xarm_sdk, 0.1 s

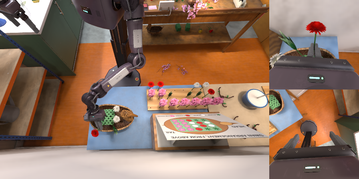R 401 -192 537, 0 0 -100, 0 -100 0, 110. L 684 255 160, 55 42 -72, 40 -89 -21, 2. Base. Camera 659 493 960, -34 -16 -92, -39 92 -2
right.set_servo_cartesian([400.9, -192.3, 536.6, 179.7, -0.1, 0.0])
right.set_gripper_position(850)
left.set_servo_cartesian([684.1, 255.1, 160.0, -163.5, -41.2, 13.0])
left.set_gripper_position(19)
base.move(0.0, 0.0, 0.0)

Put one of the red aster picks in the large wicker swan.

right.set_servo_cartesian([401.2, -192.2, 536.4, 179.7, -0.1, 0.0])
left.set_servo_cartesian([676.6, 254.9, 147.9, -163.4, -41.2, 13.0])
left.set_gripper_position(4)
base.move(0.1, -0.1, 0.0)
